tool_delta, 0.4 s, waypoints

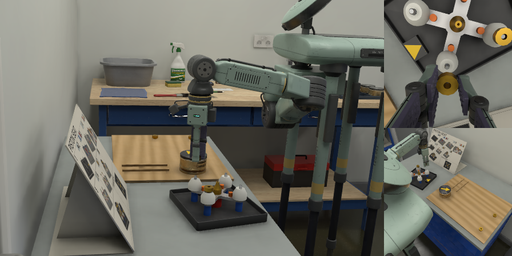R 35 408 1274, 0 100 0, -16 0 -99, 23. Base. Camera 1415, 1 25 97, 100 -5 0

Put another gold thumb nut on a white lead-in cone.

R499499535500499500491 B500500500
